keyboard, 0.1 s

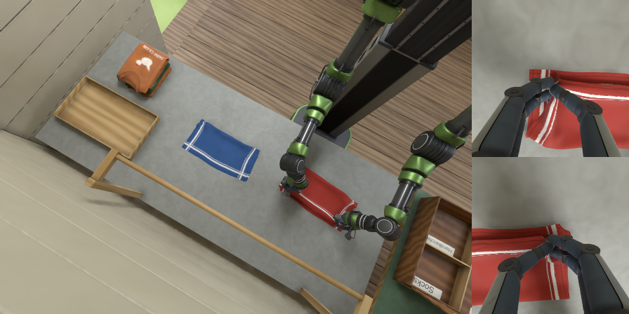R 304 1120 135, -7 99 -10, -82 0 57, 0, tips 0 -5 142, 12 5 144, -12 5 145. L 530 1119 -28, -7 99 -11, -82 0 57, 0, tips 0 8 145, 12 -3 146, -12 -3 146. Base. Camera 1157, 5 97 24, 100 -5 0

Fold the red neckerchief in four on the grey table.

R> a1 f2 s2 L> a1 f2 s1 i1
